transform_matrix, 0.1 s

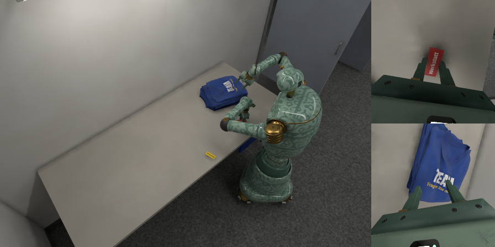R 471 -233 1008, 46 -1 -89, 89 -1 46, 61. L 349 -51 823, 0 0 -100, -69 72 0, 31. Base. Camera 53 1244 2342, 34 -53 -77, -86 -51 -3
right matrix: 0.010 0.886 0.463 0.471 1.000 -0.006 -0.010 -0.233 -0.006 0.463 -0.886 1.008; gripper: 0.061
left matrix: -0.720 -0.694 -0.004 0.349 -0.694 0.720 0.001 -0.051 0.002 0.003 -1.000 0.823; gripper: 0.031
base: 0.000 0.000 0.000

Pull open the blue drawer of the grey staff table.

right matrix: 0.010 0.886 0.463 0.471 1.000 -0.006 -0.010 -0.233 -0.006 0.463 -0.886 1.009
left matrix: -0.720 -0.694 -0.004 0.352 -0.694 0.720 0.001 -0.050 0.003 0.004 -1.000 0.848; gripper: 0.027
